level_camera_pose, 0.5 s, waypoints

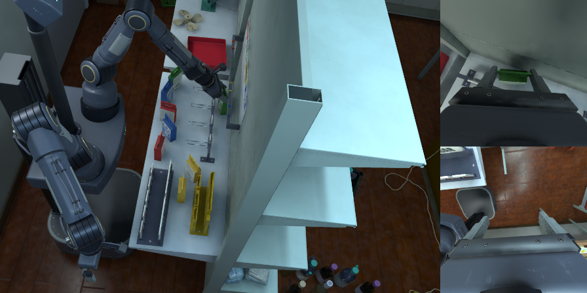R -210 1213 361, 0 100 0, -7 0 -100, 110. L 198 1326 1136, 65 74 14, 21 0 -98, 71. Base. Camera 1436, 11 83 54, 99 -13 0
R448803340500600500493500400110 L549832534565574514521500402071 B500500500

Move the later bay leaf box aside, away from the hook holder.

L549831534565574514521500402064
